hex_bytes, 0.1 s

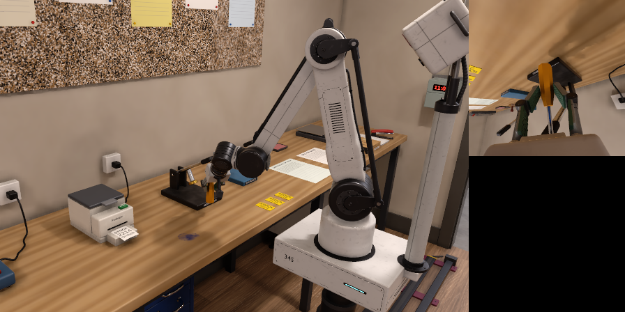R -64 636 1437, -21 74 64, -95 0 -31, 29. Base. Camera 751, 1 33 94, 100 -4 0

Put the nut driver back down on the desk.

82F79586B813801827FFF800800800
